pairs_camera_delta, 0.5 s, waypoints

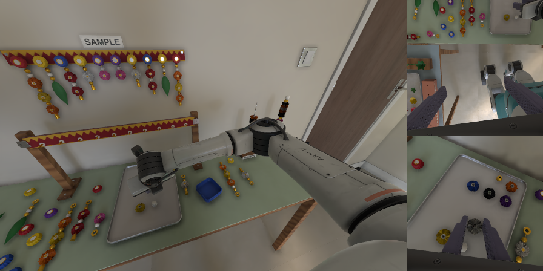R -200 205 538, -29 50 82, 81 -32 48, 34. L -323 129 46, 0 83 55, 90 -24 36, 128. Head -26 33. Camera 510, 0 -83 -55

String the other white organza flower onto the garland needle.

R: position x=+100 y=-117 z=-14 rotation rx=+0.3 ry=+6.4 rz=+4.1 grip=-2 | L: position x=+0 y=+0 z=+0 rotation rx=+0.0 ry=-0.1 rz=-0.1 | head pan=+0.1 tilt=+0.0
